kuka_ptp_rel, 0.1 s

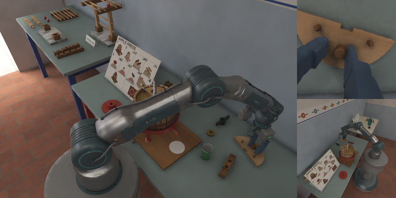R joints 17 64 62 0 54 -1, 713 -209 29, 0 -1 -100, 27 96 -1, 33. Torso joints 102. Base. Camera -48 -474 904, 41 63 -66, 83 -56 -2

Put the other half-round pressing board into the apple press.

PTP_REL {A1 -0.02, A2 0.06, A3 -0.02, A4 0.00, A5 -0.04, A6 0.02}
GRIP(0.0)
